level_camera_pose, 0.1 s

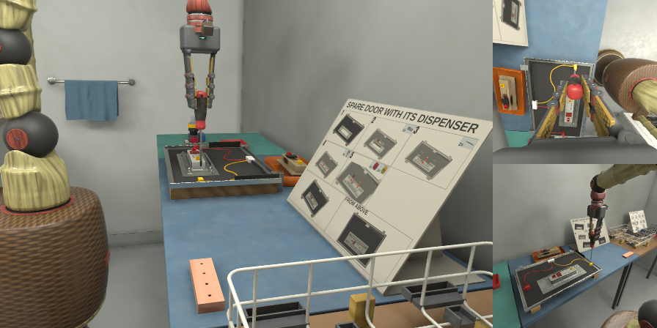R -116 80 949, 0 100 -2, -93 0 -37, 30. Camera 301, 1 25 97, 100 -2 0
R471520487500600498407500463030

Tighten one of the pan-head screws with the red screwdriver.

R470519502500600500418500442000
